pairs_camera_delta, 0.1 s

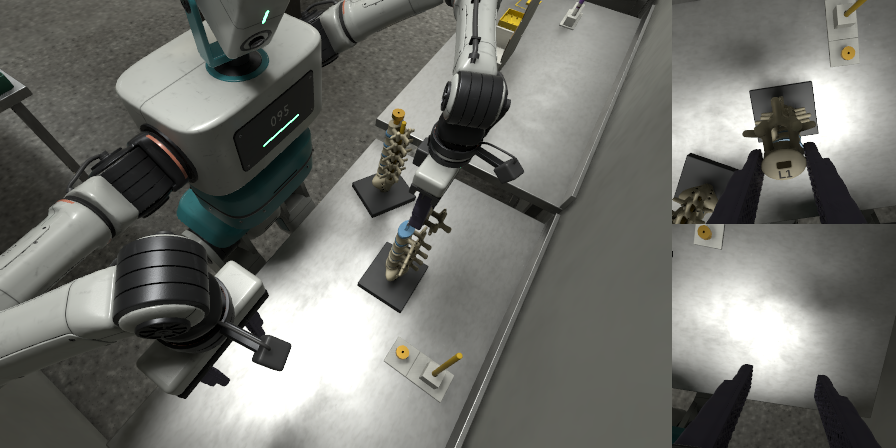R -134 177 483, -2 51 86, -56 71 -44, 62. L 162 -21 655, -2 51 86, -58 70 -43, 40. Base. Camera 873, 2 -51 -86

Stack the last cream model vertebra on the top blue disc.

R: position x=+0 y=+0 z=+0 | L: position x=-4 y=-1 z=+2 rotation rx=+0.0 ry=+0.1 rz=+0.1 grip=-6 | base forward=+0 left=+0 turn_left=+0.0
